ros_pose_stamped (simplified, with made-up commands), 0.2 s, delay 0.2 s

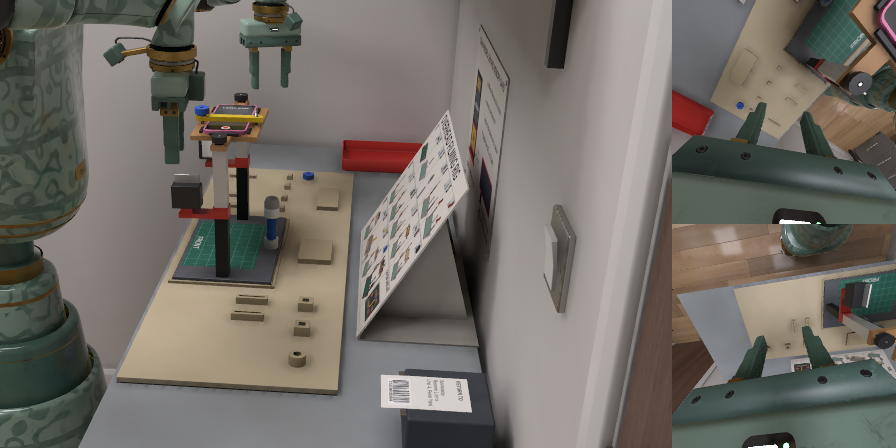R 379 -269 300, 0 1 -100, -9 100 1, 50. L 464 230 278, 0 0 -100, -92 -40 0, 49. Base. Camera 656 -1549 741, -3 92 -39, 100 5 4
right_pose: {position: {x: 0.3792, y: -0.2686, z: 0.3000}, orientation: {x: 0.046, y: -0.999, z: -0.004, w: 0.001}}
right_gripper: {position: 0.0499}
left_pose: {position: {x: 0.4641, y: 0.2301, z: 0.2778}, orientation: {x: -0.836, y: 0.549, z: -0.002, w: 0.000}}
left_gripper: {position: 0.0486}
base: {forward: 0.0000, left: 0.0000, turn_left: 0.000}

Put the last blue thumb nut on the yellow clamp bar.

right_pose: {position: {x: 0.3791, y: -0.2686, z: 0.3000}, orientation: {x: 0.046, y: -0.999, z: -0.003, w: 0.001}}
left_pose: {position: {x: 0.4861, y: 0.2875, z: 0.2091}, orientation: {x: -0.910, y: 0.414, z: -0.002, w: 0.004}}
base: {forward: 0.0000, left: 0.0001, turn_left: 0.000}
